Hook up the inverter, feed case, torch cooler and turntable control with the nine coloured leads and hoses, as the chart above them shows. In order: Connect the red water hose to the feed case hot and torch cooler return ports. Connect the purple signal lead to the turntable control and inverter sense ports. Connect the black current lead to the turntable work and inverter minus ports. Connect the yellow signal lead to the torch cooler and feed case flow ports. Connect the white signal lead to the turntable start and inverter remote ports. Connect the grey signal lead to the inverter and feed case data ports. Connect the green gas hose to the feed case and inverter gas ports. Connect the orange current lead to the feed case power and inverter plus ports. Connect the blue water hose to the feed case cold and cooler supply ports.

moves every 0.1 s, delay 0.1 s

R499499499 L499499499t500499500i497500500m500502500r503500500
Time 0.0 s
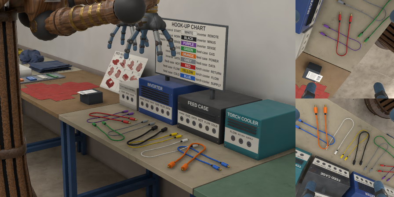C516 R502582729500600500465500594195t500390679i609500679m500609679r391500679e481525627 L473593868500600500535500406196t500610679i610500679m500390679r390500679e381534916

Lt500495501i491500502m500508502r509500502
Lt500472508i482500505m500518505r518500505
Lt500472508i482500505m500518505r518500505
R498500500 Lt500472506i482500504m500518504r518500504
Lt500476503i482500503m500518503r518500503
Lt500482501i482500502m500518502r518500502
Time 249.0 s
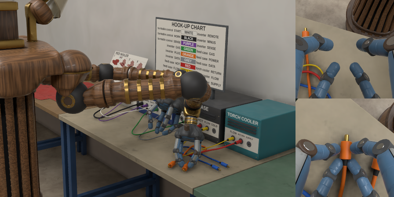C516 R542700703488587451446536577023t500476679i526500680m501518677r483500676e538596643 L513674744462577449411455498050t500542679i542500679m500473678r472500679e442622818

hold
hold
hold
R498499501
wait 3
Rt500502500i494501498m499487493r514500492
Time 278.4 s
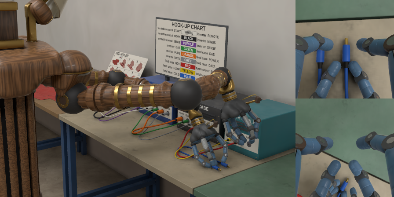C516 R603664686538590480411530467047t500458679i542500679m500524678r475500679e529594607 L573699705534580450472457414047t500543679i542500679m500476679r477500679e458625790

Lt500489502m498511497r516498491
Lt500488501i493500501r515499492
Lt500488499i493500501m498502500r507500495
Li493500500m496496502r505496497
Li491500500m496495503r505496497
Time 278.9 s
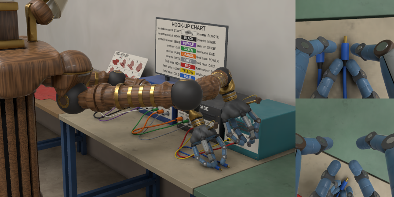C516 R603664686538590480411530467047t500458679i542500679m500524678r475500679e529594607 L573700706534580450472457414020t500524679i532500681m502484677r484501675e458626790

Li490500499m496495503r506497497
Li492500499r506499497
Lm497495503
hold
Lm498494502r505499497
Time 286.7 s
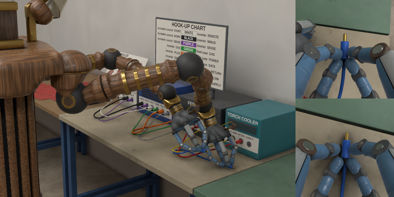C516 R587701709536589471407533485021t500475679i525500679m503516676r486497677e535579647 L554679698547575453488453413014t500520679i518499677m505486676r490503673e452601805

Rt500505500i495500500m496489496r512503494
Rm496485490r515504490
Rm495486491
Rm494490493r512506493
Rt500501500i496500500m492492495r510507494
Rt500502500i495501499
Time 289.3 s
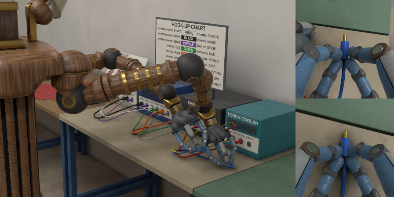C516 R587699709536588470407533485010t500481679i519502679m505510673r490494674e535580645 L554677698547575454489453412014t500520679i518499677m505486676r490503673e452598805

R500465502e500503489 L494472498
R501456504e498495492 L492463499
R502451504e495483497 L491456498500499500500
R503447505e495485497 L490453498
R505447504e498496494 L488453498500498500500
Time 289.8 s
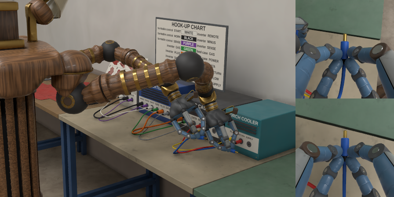C516 R588677710536588470407533485010t500481678i519501679m505510673r490494674e532573639 L551659697548575455490454412014t500520679i518499677m505486676r490503673e449586806

R507448502e500504491 L487453499500496500500
R507448502e499498497 L486456500499494499500
R507448501499499500500e497490501 L482470504499490499500e489483506
R507448501499497499500e498496499 L480484508499486499500e492495509
R509454498499494499500e498498493 L482494512499484499500e495504509
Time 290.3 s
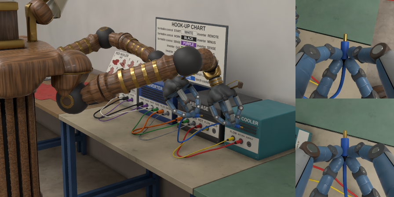C516 R592649711536588471407533483010t500481678i518501679m505510673r490494674e530570634 L543638698554574460501453412014t500520679i518499677m505486676r490503673e443573809

R511464493499489499500 L485498511500484499500e499508506
R510479489499485499500 L488500513500484499500e499503503
R506493487499483498500e498509475 L490499514500484499500e499496499
R502499485500483497500e500519469 L492500515500484500500e500495497
R500499484500483497500e497516467 L494500515501484500500e504504497
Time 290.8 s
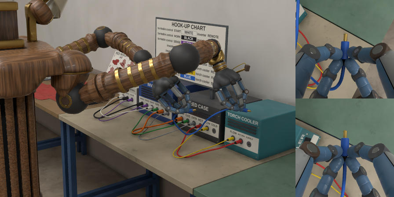C516 R597636707544587480415534461010t500481678i518501679m505510673r490494674e528571622 L537637706565573478526451417014t500520679i518499677m505486676r490503673e441573811

R497499484499482498500 L497500516501483499500e508514497
R494499484499482498500 L499499516500483499500
R492499484500483498500 L501499515500484499500
R490499484500483498500 L504499514501484499500
R487499485501482498500 L506500512501483499500
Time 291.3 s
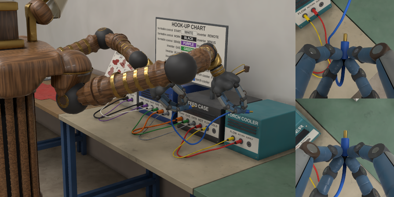C516 R596636699552585495434537435010t500481678i518501679m505510673r490494674e521573602 L538637715570572498549450428014t500520679i518498677m505486676r490504673e444575808

R485499486501482498500 L508500510501483499500
R484499487501483498500 L509499510501484499500i503503503
R483499489501483498500 L509499510501484499500i501505503
R482499491501482498500 L509499509501484499500i500507502
R482499492501482498500 L509499507501484499500i500507501
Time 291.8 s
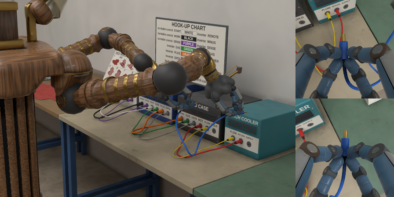C516 R588636692555582514461540417010t500481678i518501679m505510673r490494674e511578583 L543638721568570520568450446014t500520679i521500680m505486676r490504672e449574798

R483500491501482498500 L509499506501484499500i499506500
R484499492501483499500 L508499506501484499500i499505499
R484499493501483499500 L508499506501484498500
R486498494501484498500 L507498506501485498500
R491499496501490499500 L503499504501491499500
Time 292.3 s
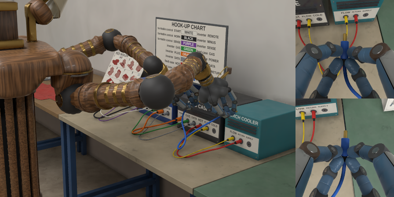C516 R579636689550580532491542410010t500481678i518502679m505510673r490494674e501586570 L549637725560569540580449469014t500520679i521502680m505487676r490504673e455575786

hold
R498499501 L498499501500500500500
hold
hold
hold
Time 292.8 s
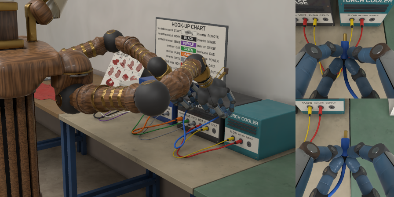C516 R578636688549580536497542409010t500481678i518502679m505510673r490494674e500587569 L549637726558569544581449473014t500520679i521503680m505487676r490504673e456575785

hold
hold
R506511513500499501500 L504511516498500502500
R513524525499499502500 L510523531497500504500
R518533533498499502500 L514531540496500505500
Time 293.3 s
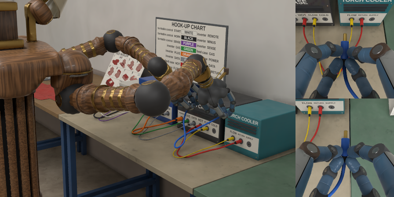C516 R580640691547580536497543410010t500481678i518502679m505510673r490494674e505589573 L550641730557570543582450473014t500520679i521503680m505487676r490504673e455578789

R519533533498499501500 L514531540496499505500
R518533531499499501500 L513532539496499505500
R517533529499499501500 L513532537496500504500
R517534529499499501500 L513533537496500504500
R517535530499499501500 L513534537496500504500
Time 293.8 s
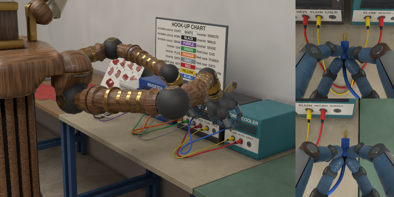C516 R591659709544583534497540408010t500481678i518502679m505510673r490494674e520598590 L559659751549579538587457478014t500520679i521503680m505487676r490504673e453590800

R518536529499499501500 L514535536496500504500
R518537527499499501500 L514536534497500503500
R516536522 L514536529498500503500
R514533518 L513534523498500502500
R510527513500500499500 L510527516
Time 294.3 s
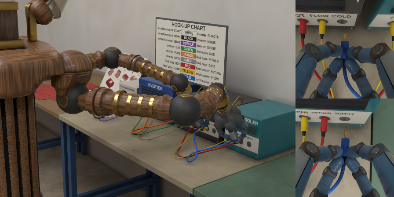C516 R601680723541585533497538407010t500481678i518502679m505510673r490494674e529610606 L568680769542584534591463481014t500520679i521503680m505487676r490504673e453603803

R507520508 L506521510
R503509503 L502510505
R500501500 L499502501
hold
hold
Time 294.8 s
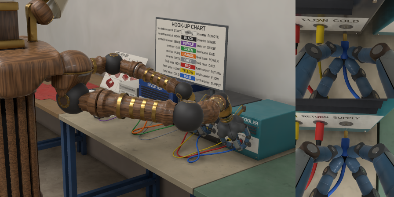C516 R604687726541585533498538407010t500481678i518502679m505510673r490494674e531614609 L570688773542584533591462481014t500520679i521503680m505487676r490504673e453606803

R503499504 L503499503499500500500
R507499507 L507499505
R506499506 L506499505
R502499503 L503499503
R501498502 L501498502
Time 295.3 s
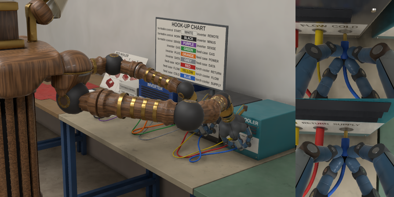C516 R607688728541585533497538407010t500481678i518502679m505510673r490494674e532614611 L573688774542585533591462482014t500520679i521503680m505487676r490504673e454607802

R501498502500499500500 L501498502500500500500
R501497502499499501500 L501497503498500503500
R501497502498499502500 L501496503496501505500
L500496501
hold
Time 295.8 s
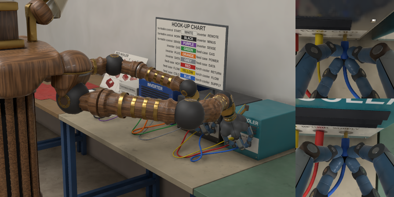C516 R608687729539586532498536407010t500481678i518502679m505510673r489494674e533613614 L574687775538588529592466482014t500520679i521503680m504487676r490504673e455607801

L499499500500500500500
hold
R500498501
R502498502499501500500 L501498502500500499500
R505497504 L504498504501500498500
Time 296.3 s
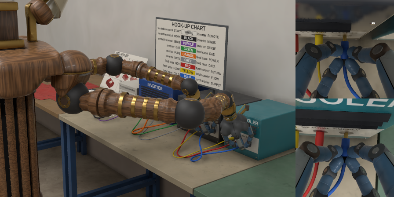C516 R608687729539586532498536407010t500481678i518502678m505510673r489494674e533613614 L574687775538588529593466483014t500520679i521503680m504487676r490504673e455608800

R509496507500501500500 L507496508
R512495508 L510495512
R514493510 L512494513i498494498m495509495
R515493511 L513494515i499494499m498512493r515499490
R511495509t500497502i506499503 L511496514i500495500m499513493r516500490
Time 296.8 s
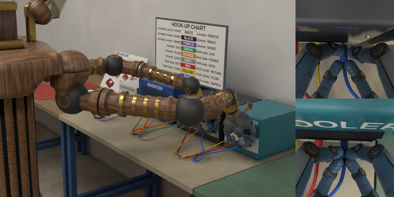C516 R612685731538587531496535406011t500483677i512500675m499513675r484498676e534612620 L578685777538588529592466482022t500520679i519502679m498479679r484496676e456608797

R508498506 L508499512502500498500
R504501502503500495500 L503502508504500494500
R500503499506500491500 L498503505507499491500
R497504498508500490500i504500501 L495504502508499490500
R495505497508500490500i501500500 L493504498508500490500m498512494r517499490
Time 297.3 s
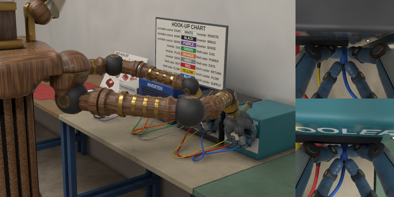C516 R612685731543583535498539408015t500480679i519500679m499515675r484499677e533614614 L578685778544583534590461480020t500520679i519500679m499481678r484498675e455607800

R494505497508500490500 L492502497508500490500m496509495r515497491
R493503497508500490500 L492502497507500491500m494506497
R494501498 L494501498505500494500m493504498r512495492
R496499500502500497500
R498498500 L496498499
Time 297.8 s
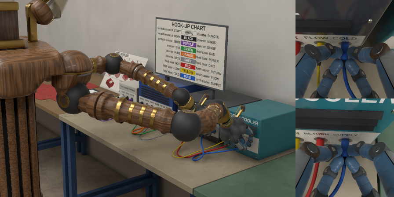C516 R610687730554573543504548413011t500480679i521500679m505510673r490495674e529622606 L576686777555572542584451475016t500520679i519500679m503485676r487502674e454606803

hold
hold
hold
Lt500510498i507500500m500493500r493500500
hold
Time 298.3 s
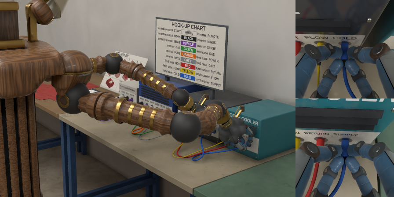C516 R610687730554572543504549413011t500480679i521500679m505510673r490494674e529622605 L576686777555572542583451475018t500522678i520500679m503485676r487502674e454606803

Lt500511499i507500500m499493500r493500500
Lt500515502i507500500m500493500r493500500
Li507500499m499491501r490499502
Li507500499m499494502r491499504
Lt500503500i508500500m498497503r495499504
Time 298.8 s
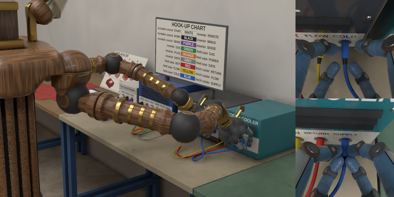C516 R610687730554572543504549413010t500480679i521500679m505510673r490494674e528622605 L576686776555572542584451475049t500541679i531500678m502473677r474501675e454606803

Li510500501r499499503
Li509500501r500499502
hold
hold
Rt500490499i507500500m500507501r493500501
hold
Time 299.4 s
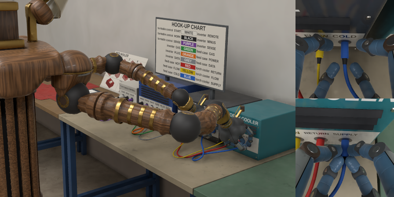C516 R610687730554572543504549413011t500480679i521500679m505510673r490494674e528622605 L576686776555572542584451475050t500542679i542500679m500472679r472500679e454606803

Rt500490499i507500500r493500501
R498499500t500486500i507500499m500507500r493500500
Rt500488500i507500499m500507500r493500500
Ri507500499m499507500r493501500
Ri509500500m497510503r490503503
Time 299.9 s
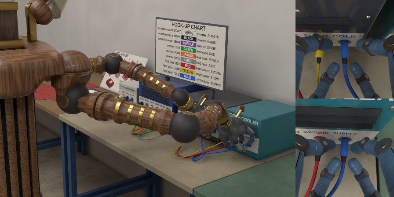C516 R610687730554572543504549413040t500460678i531500678m505520673r480494674e528622605 L576686776555572542584451475050t500542679i542500679m500472679r472500679e454606803

Ri510500501m497507504r493504504
Rm497504504r496504504
hold
Rm499500501r500502501
Rm499500501
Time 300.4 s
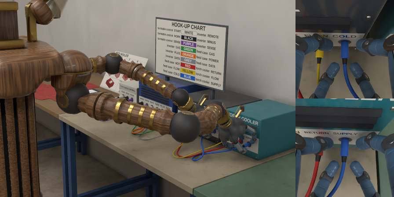C516 R610687730554572543504549413050t500458678i542500679m501528678r473499678e528622605 L576686776555572542584451475050t500542679i542500679m500472679r472500679e454606803

R498497500 L498498500
R497491498501500500500 L497491499
R494483497 L494483497
R490474494 L490475494
R486468491 L486469490
R480464486499501501500 L480465486
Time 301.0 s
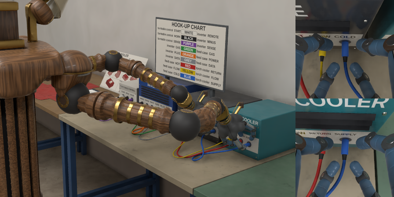C516 R607679728555571544504550413050t500458678i542500679m500528679r472500678e527617600 L573678774555572542583451475050t500542679i542500679m500472679r472500679e452600805

R476464483e492474482 L475465483
R473464481 L472465481499500501500
R471466479499501501500 L471467479
R469468478 L470468478
R468470478 L468471477499500502500e496477498
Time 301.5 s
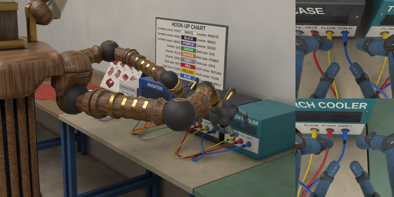C516 R593660718555573542502549413050t500458678i542500679m500528679r473500678e519604588 L559660764555572541583451475050t500542679i542500679m500472679r472500679e448588808

R468471477499501501500 L468472477e496478498
R468472476499501502500 L468473477
R469475478 L468476477500500502500
R472479480499501501500 L472479480500501502500
R483487488 L483487488
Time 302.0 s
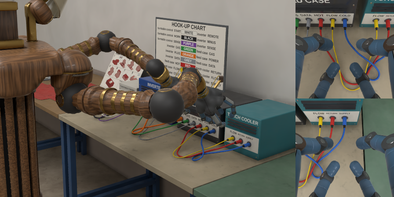C516 R576646705554573541500548412050t500458678i542500679m500528679r473500678e508594575 L542646752554574540584452474050t500542679i542500679m500472679r472500679e445576808

hold
hold
hold
R498498500
L497498499
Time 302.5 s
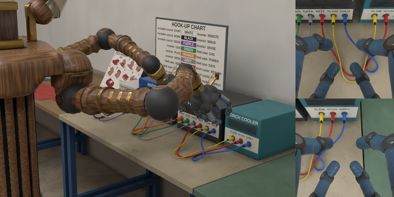C516 R574644703554574540500548412050t500458678i542500679m500528679r473500678e507593575 L540644750554574540584453474050t500542679i542500679m500472679r472500679e445576808

R497497500 L497498499
R497497500 L497498499
hold
hold
hold
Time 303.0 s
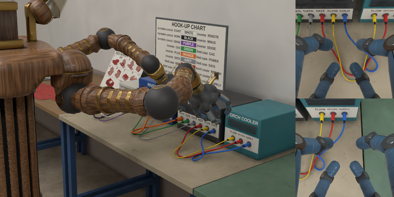C516 R574643703554574540500548412050t500458678i542500679m500528679r472500678e507592575 L539644749554574540584453474050t500542679i542500679m500472679r472500679e445575807

R498497500 L498497500
R498491500e501493501 L498492500e501495499
R498484500e501485501 L498485500e501487499
R498478500e501481501 L498478500e501482499
R498474500e501479501 L498474500e501480499
R499475500e501479501 L499474500e501480499
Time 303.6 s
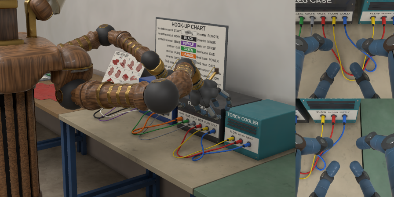C516 R573636703554574540500548412050t500458678i542500679m500528679r472500678e507584575 L539636749554574540584453474050t500542679i542500679m500472679r472500679e444567807

R499478500e502481501 L499478501e501481499
R499479500e502482501 L499480501e501482499
R499478501e502482501 L498479500e501482499
R498480501e502483501 L498480500e502483499
R498479500e502482501 L498479500e502482499
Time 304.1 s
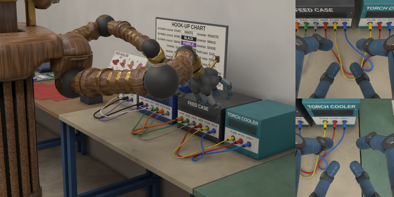C516 R574624703554574540500548412050t500458678i542500679m500528679r473500678e507572575 L539624749554574540584453474050t500542679i542500679m500472679r472500679e444556807

R498478500e501480501 L498478500e501480499
R499479500e501481501 L498480500e501482499
R498480500e502483501 L498481501e502484499
R498479500e502482501 L499479501e502482499
R499480501e502482501 L499480500e502481499
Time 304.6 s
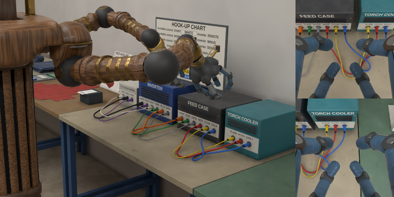C516 R573613703554574540500548412050t500458678i542500679m500528679r472500678e507561575 L539614749554574540584453474050t500542679i542500679m500472679r472500679e444545807

R499486500e502486501 L498486500e503485499
R498493500 L498493500e502492499
Le502500499
hold
hold
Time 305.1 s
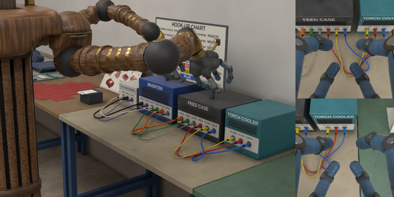C516 R574609703554574540500548412050t500458678i542500679m500528679r472500678e507557575 L539609749554574540584453474050t500542679i542500679m500472679r472500679e445541807

hold
hold
hold
hold
hold
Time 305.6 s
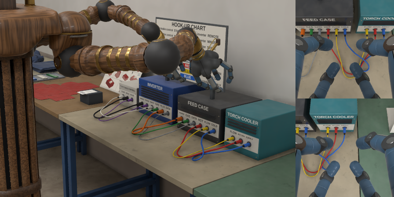C516 R573609703554574540500548412050t500458678i542500679m500528679r472500678e507557575 L539609749554574540584453474050t500542679i542500679m500472679r472500679e445541807

hold
hold
hold
hold
hold
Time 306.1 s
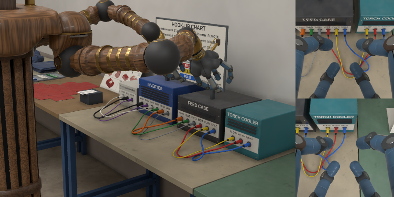C516 R574609703554574540500548412050t500458678i542500679m500528679r472500678e507557575 L540609749554574540584453474050t500542679i542500679m500472679r472500679e445541807

done
